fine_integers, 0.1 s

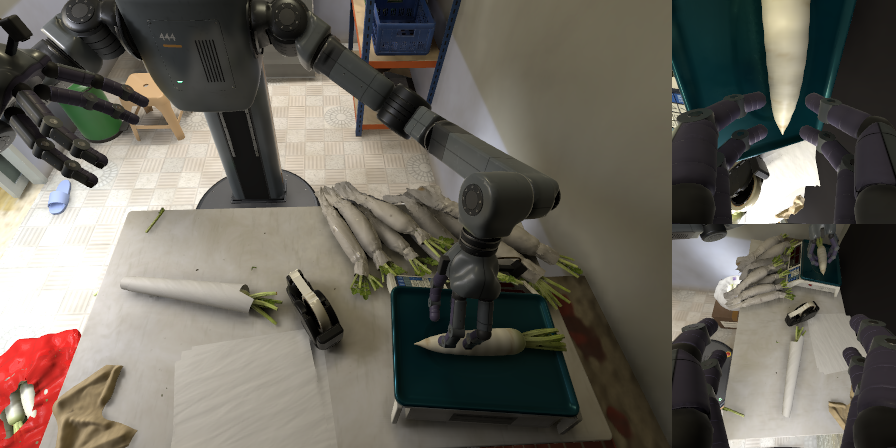R 518 -22 1165, 10 75 -66, 99 2 17, 151, tips 22 -87 176, 22 87 176, -22 87 176, -22 -87 176. L 762 540 903, 44 -8 -89, 89 -5 45, 45, tips 22 33 175, 22 -30 174, -22 -30 174, -22 30 174. Camera 953 306 1533, -57 4 -82, 4 100 2
51813,-2245,116519,-16847,-18448,-9300,15130,2211,-8740,17601,2211,8719,17607,-2211,8719,17607,-2211,-8719,17607,76201,53964,90331,19996,18775,3932,4464,2211,3335,17472,2211,-3049,17413,-2211,-3049,17413,-2211,3049,17413

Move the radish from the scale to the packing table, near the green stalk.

51748,-2262,116563,-16834,-18448,-9305,15130,2211,-8739,17601,2211,8718,17607,-2211,8718,17607,-2211,-8718,17607,77297,53786,88485,20154,18966,3712,5941,2211,3948,17626,2211,-3914,17596,-2211,-3914,17596,-2211,3917,17596
